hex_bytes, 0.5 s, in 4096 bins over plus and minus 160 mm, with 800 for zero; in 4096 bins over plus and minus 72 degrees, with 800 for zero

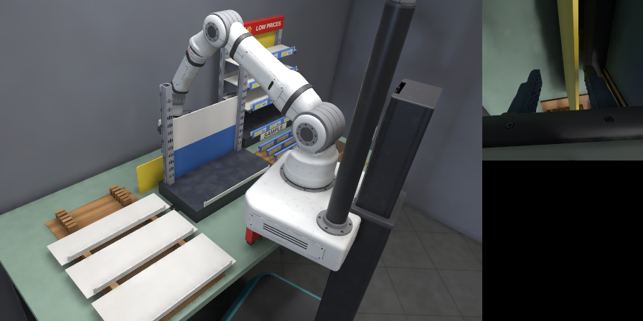R -214 824 1217, -8 97 -24, 71 -12 -69, 50. Base. Camera 937, 5 57 82, 100 -8 0

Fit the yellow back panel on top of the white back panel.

89A7FE8D17FC81E8048CA800800800
